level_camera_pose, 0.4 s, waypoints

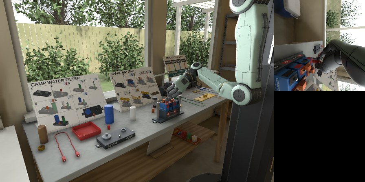R 183 340 979, -69 69 22, -35 -5 -94, 1, tips 20 42 148, 21 70 150, 8 54 76, -13 52 68. Base. Camera 481, 0 28 96, 100 1 0
R546585495431569522465495406001t500500500i500500500m500500500r500500500 B500500500

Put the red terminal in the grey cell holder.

R546587495431569522465495406000t501505499i501495499r500499501
